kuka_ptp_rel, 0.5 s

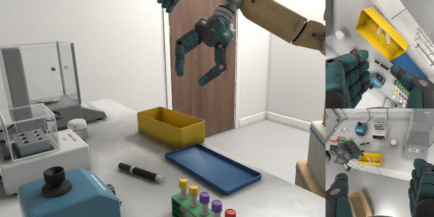R joints 58 12 79 52 -101 69, 673 -15 465, 24 63 -73, 84 -51 -16, 156, tips 0 -96 181, 43 93 184, 14 93 184, -14 93 184, -43 93 184. L joints 20 4 102 -19 -95 0, 597 315 216, 45 35 -82, -89 8 -46, 52, tips 0 40 180, 43 -37 183, 14 -37 183, -14 -37 183, -43 -37 183. Torso joints 630. Camera 503 1193 366, 21 -94 -28, -98 -20 -5

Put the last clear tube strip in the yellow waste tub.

END
